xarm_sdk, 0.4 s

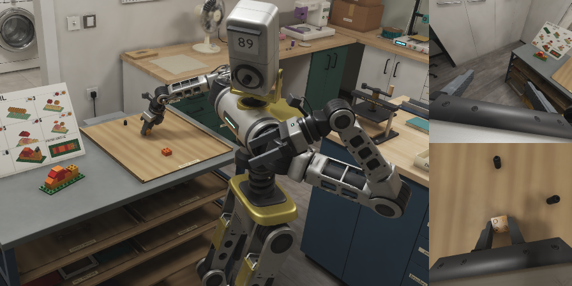R 227 -630 31, 26 -32 -91, -78 -63 0, 31. L 202 343 453, 80 -30 -52, -42 -90 -13, 110. Base. Camera 663 1190 985, -34 -81 -47, -93 35 7
right.set_servo_cartesian([226.7, -629.9, 31.3, -179.9, -24.3, -51.3])
right.set_gripper_position(237)
left.set_servo_cartesian([202.0, 343.5, 453.3, -166.4, -57.7, -36.8])
left.set_gripper_position(850)
base.move(0.0, 0.0, 0.0)

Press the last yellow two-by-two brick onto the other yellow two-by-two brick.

right.set_servo_cartesian([252.1, -611.6, 80.5, -179.9, -24.3, -41.2])
right.set_gripper_position(11)
left.set_servo_cartesian([201.8, 343.6, 453.3, -166.4, -57.7, -36.8])
